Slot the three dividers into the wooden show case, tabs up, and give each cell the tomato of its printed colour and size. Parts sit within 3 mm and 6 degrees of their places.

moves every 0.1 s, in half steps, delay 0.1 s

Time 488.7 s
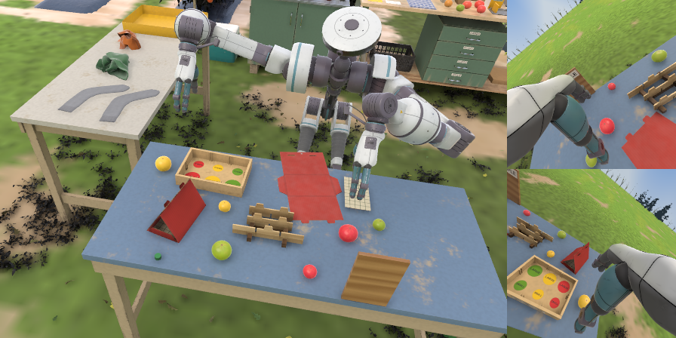C540 R449690570500600500479500402119t521486652i530630654m506630655e448675702 L598708488500600500520500598119t522514652i530370654m506370654e702704547

hold
R500494500 L500494500e494508499
R500480502e502480502 L500480502e480518498
R502464502e503462504 L500462502e470516498
R502452502e505448507 L500450502498500500500e466506500
R500444502498500500500e507438505 L500442500e464496500
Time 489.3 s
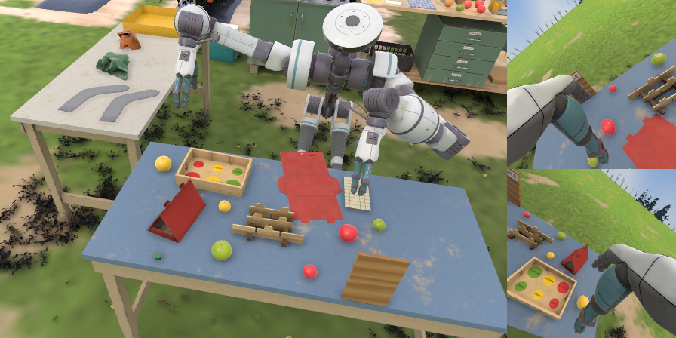C540 R449683571500600500479500402119t521486652i530630654m506630655e449667703 L599700488499600499520501598119t522514652i530370654m506370654e697706547

R500450500e505446505 L500452502e470490500
R500460500e504452502 L500462500e477486503
R500460498e504452502 L498460498e477484503
R500462498e504452502 L498462498e477484503
R500462500e504454502 L500464500e475486503
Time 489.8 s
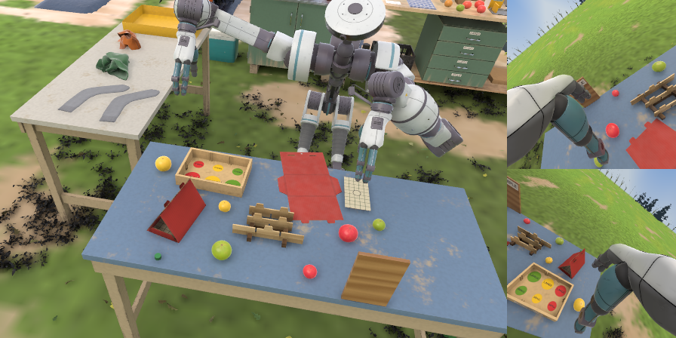C540 R449672571501600500479500402119t521486652i530630654m506630655e450655704 L598689488499600499520501598119t522514652i530370654m506370654e691704548

R500464500e504456500 L500464500e473490505
R500472498e502460500 L500474500e471498505
R498488496502500500500e498476498 L498492498e473510505
Re498492498 L498502498502500500500e481512504
hold
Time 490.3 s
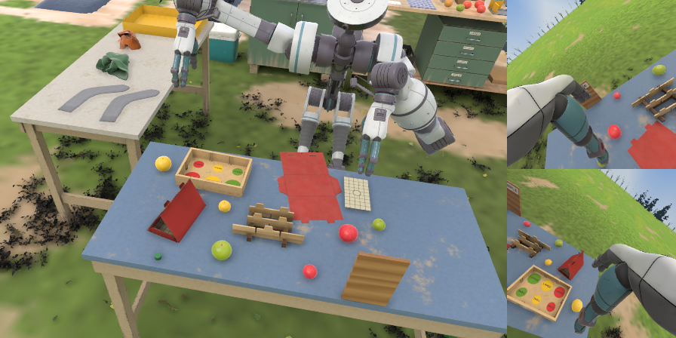C540 R449665570501600501479501402119t521486652i530630654m506630655e451644704 L598683488499600500520500598119t522514652i530370654m506370654e683704549

hold
hold
hold
B500498499
B502494497
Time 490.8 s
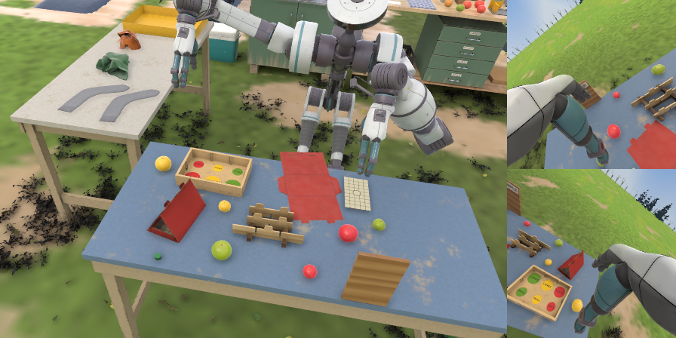C540 R449665571500600500479501402119t521486652i530630654m506630655e451645704 L598683488499600500520500598119t522514652i530370654m506370654e683703549

B503489495
B505484493
B506479491
B507475489
B508471488
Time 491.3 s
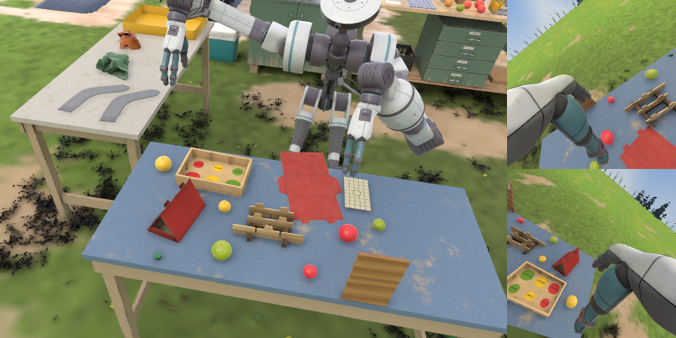C540 R438665574500600500476501403119t521486652i530630654m506630655e444645707 L585683488499600500522500597119t522514652i530370654m506370654e673704547

B509468486
B509466485
B510465484
B510463484
B510462484
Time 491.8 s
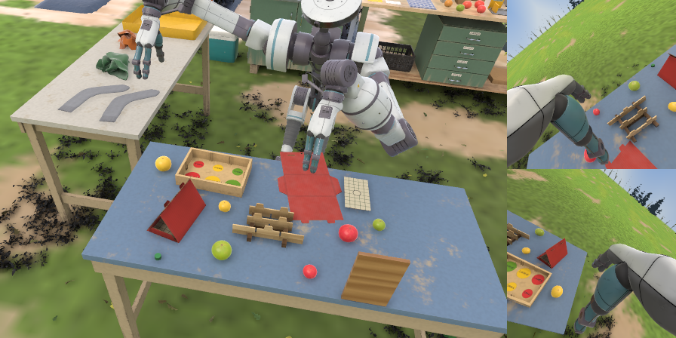C540 R410665585501600500471501404119t521486652i530630654m506630655e423645718 L551683490499600500528500596119t522514652i530370654m506370654e641703543

B510463484
B510464484
B509466484
B509468485
B508471487
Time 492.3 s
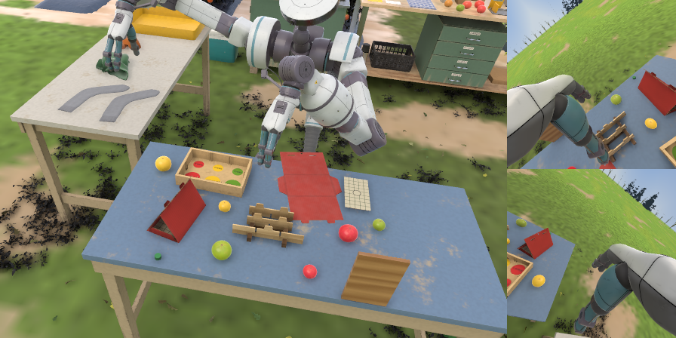C540 R386665595501600500465501406119t521486652i530630654m506630655e408645726 L522683493499600500533500594119t522514652i530370654m506370654e618703542

B507474489
B506478491
B505482492
B504487494
B502493497
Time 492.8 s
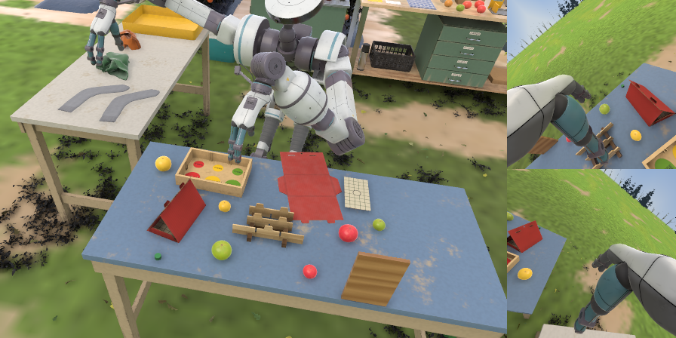C540 R369665604501600500462501408119t521486652i530630654m506630655e395645734 L502683496499600500537500593119t522514652i530370654m506370654e597703541

L504500498500500500500
hold
hold
hold
hold
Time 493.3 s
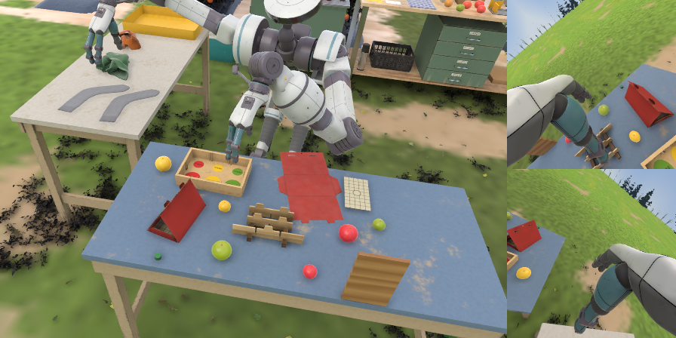C540 R369665604500600500462501408119t521486652i530630654m506630655e394644735 L501683496499600500537500593119t522514652i530370654m506370654e595703541

hold
hold
hold
hold
hold
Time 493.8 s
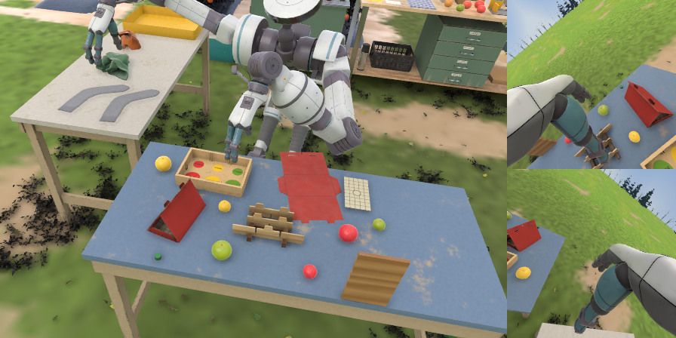C540 R368665604501600500462501408119t521486652i530630654m506630655e394644735 L501683496499600500537500593119t522514652i530370654m506370654e595703541

L505518495t500498501i500502501m500502500e522498499
L511536489500498500500t500495501i500505501m500506500e540498499
L518546484500496500500t500492501i500508501m500509500e540510503
L518546484500496500500t500490501i500509500m500510500
L516548484500496500500t500490500i500510500m500510500
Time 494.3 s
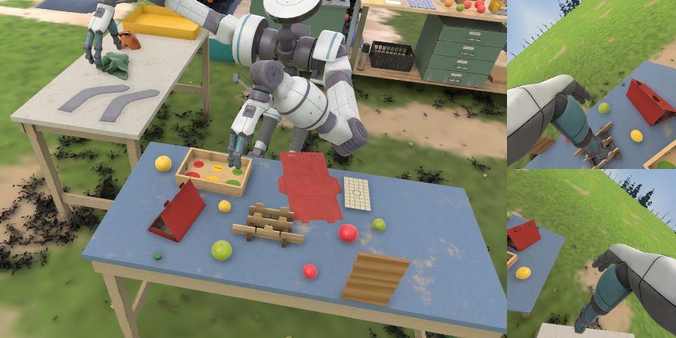C540 R368665604501600500462501408119t521486652i530630654m506630655e394644735 L503691494500600500535500594109t522507653i530378655m506377654e601704541

L516548484500496500500t499490500i500510500m500511500
L516548484500494500500t499490500i500510500m500511500
L516546486500494500500t500489500i500510500m500511500
L516546486500494500500t500489500i500511500m500511500
L516546484500494500500t500490500i500511500m500511500
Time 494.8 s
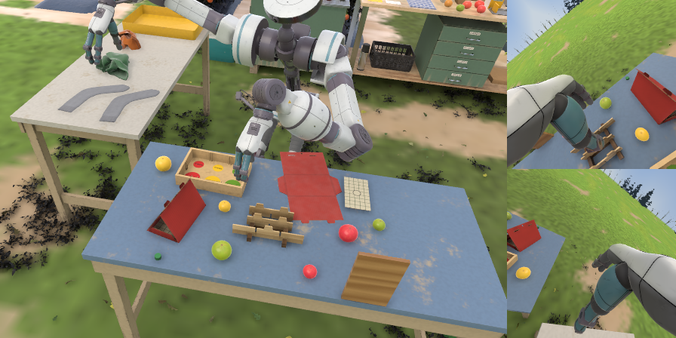C540 R368665604501600500462501408119t521486652i530630654m506630655e394644735 L507703489500600500531500595076t521490653i530394655m506394654e606712543

L516548484500494500500t500490500i500511500m500511500
L516548484500494500500t500491500i500511500m500511500
L516548486500494500500t500491500i500511500m500511500e523518507
L518546484500494500500t500491500i500511500m500511500
L518548484500494500500t500490500i500511500m500511500
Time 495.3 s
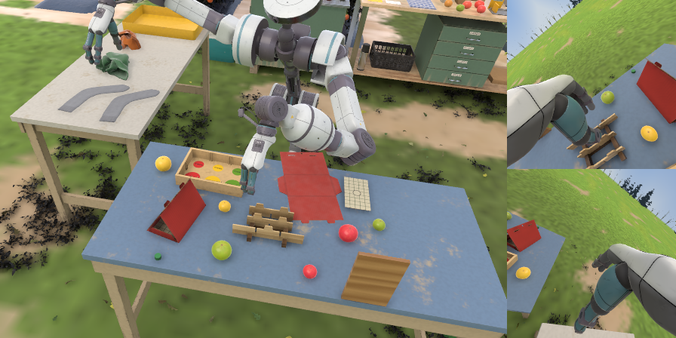C540 R368665604501600500462501408119t521486652i530630654m506630655e394644735 L512716485500600500525500597044t521476653i530412655m506412655e612718545

L516548486500494500500t500490500i500506500m500505500
L514548486t500494500i500502500m500501500
L516548484500496500500t501492498i500508498m500504499
L520544482500494500500t500499500i500502500m500502500
L521544480500494500500t500498500m500502500
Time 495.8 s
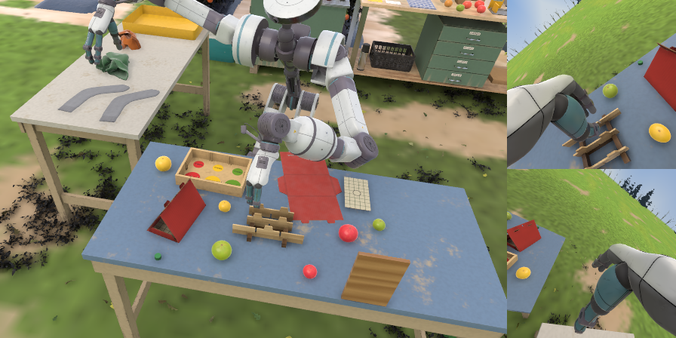C540 R368665604501600500462501408119t521486652i530630654m506630655e394644735 L516729481500600500521500598021t522463653i530424654m506421654e616724548

L523540479498494500500t500492498i500504499m500502499
L525538475t500499500i500499500m500501500
L530534471500496500500
L532530470m500499501
L530526471500498500500e522500505
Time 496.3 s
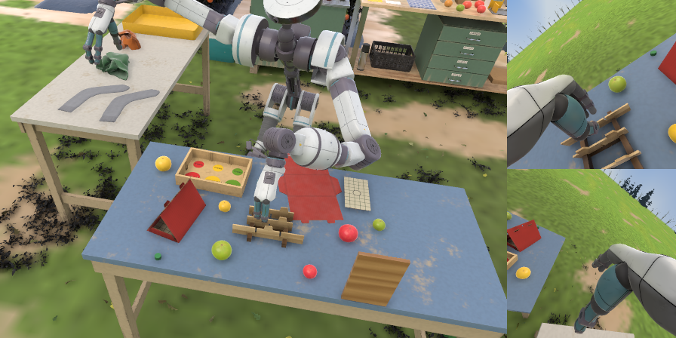C540 R368665604501600500462501408119t521486652i530630654m506630655e394645735 L524740473500600500516500599020t522462653i530422655m506422654e622729551

L527522475500498500500
L516510486
L507504495
hold
hold
hold
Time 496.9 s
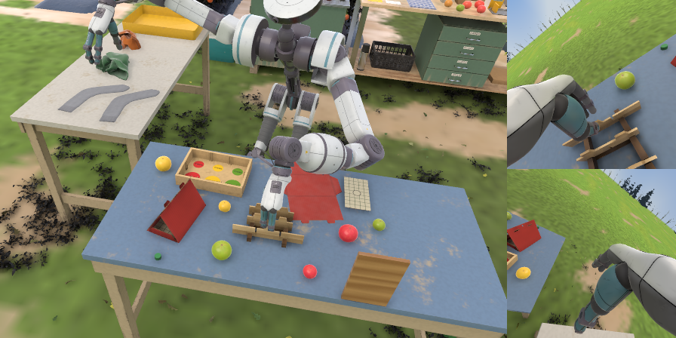C540 R368665604501600500462501408119t521486652i530630654m506630655e394644735 L528743470500600500516500599021t521463653i530422655m506422655e624729551

hold
Le513480495
Le525460491
L500498500e526448487
Le526450489
Le523452491
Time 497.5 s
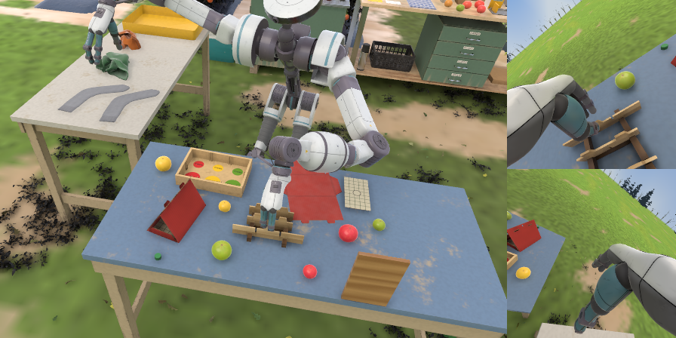C540 R368665604501600500462501408119t521486652i530630654m506630655e394644735 L527743470500600500516500599021t521463653i530422655m506422655e629719549

hold
Le506486499
L500502500
hold
hold
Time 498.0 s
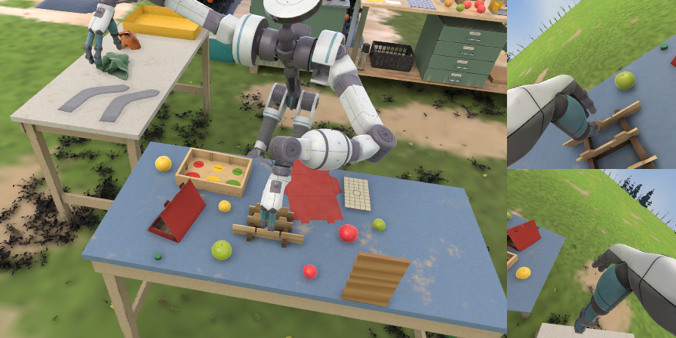C540 R368665604501600500462501408119t521486652i530630654m506630655e394644735 L527743470500600500516500599021t521463653i530422655m506422655e631715548

hold
L502514498
L502528496
L502540496
L500542498
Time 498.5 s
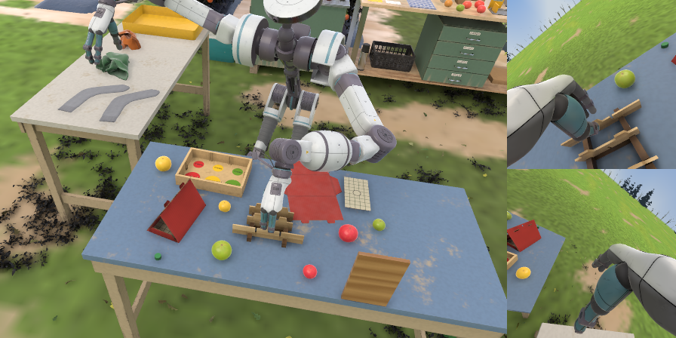C540 R368665604501600500462501408119t521486652i530630654m506630655e394644735 L528746469500600500516500599021t521463653i530422655m506422655e632716549

L500536500
L500526500
L500514500
hold
L500500500
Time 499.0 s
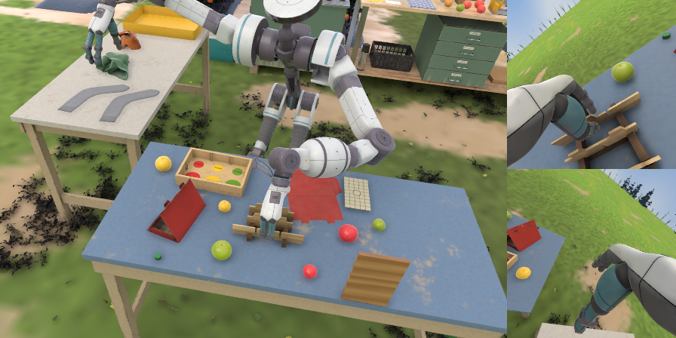C540 R368665604501600500462501408119t521486652i530630654m506630655e394644735 L528754469500600500516500599021t521463653i530422655m506422655e632720550

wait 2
Lt500496500i500503500m500504500
Lt500495500i500505500m500505500
Lt500495500i500505500m500506500
Lt500496500i500505500m500506500
Lt500496500i500505500m500506500
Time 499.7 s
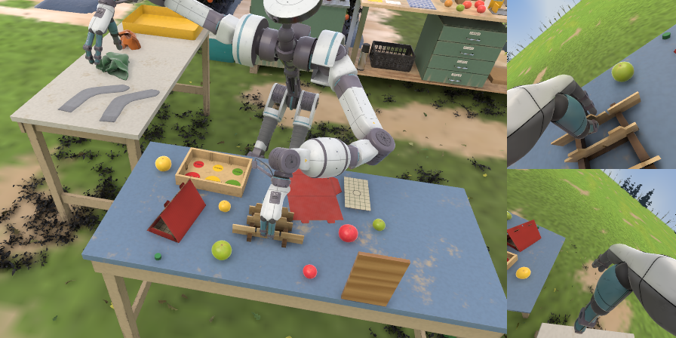C540 R368665604501600500462501408119t521486652i530630654m506630655e394644735 L528754469500600500516500599010t522458653i530427655m506428655e632720550

Lt500496500i500505500m500506500
Lt500496500i500506500m500505500
Lt499500500i500504500m500501500
Lt500495498i500503498m500502498
Lt501489496i500505497m500503497
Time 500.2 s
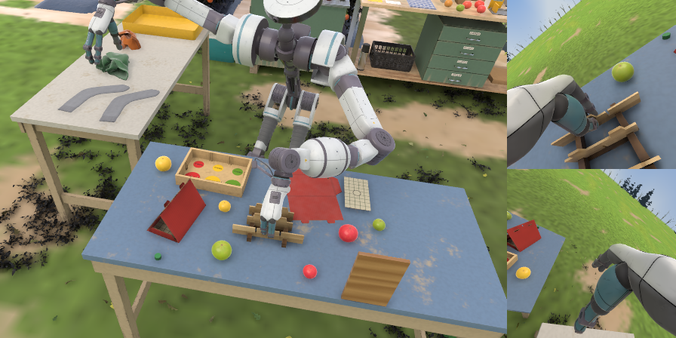C540 R368665604501600500462501408119t521486652i530630654m506630655e394644735 L528754469500600500516500599002t521455654i530433655m506433655e632720550

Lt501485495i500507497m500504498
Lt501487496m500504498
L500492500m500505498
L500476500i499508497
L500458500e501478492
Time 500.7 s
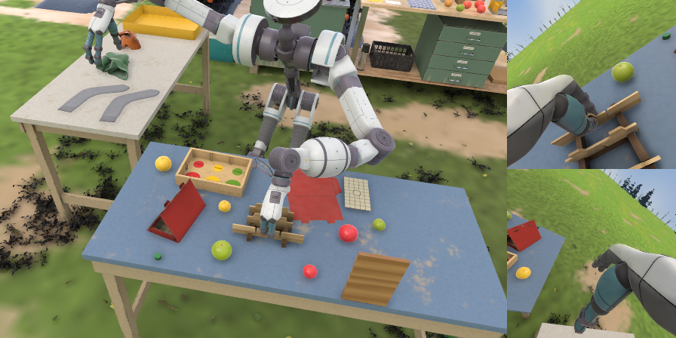C540 R368665604501600500462501408119t521486652i530630654m506630655e394644735 L528753469500600500516500599000t522453653i530433654m505433654e632720550

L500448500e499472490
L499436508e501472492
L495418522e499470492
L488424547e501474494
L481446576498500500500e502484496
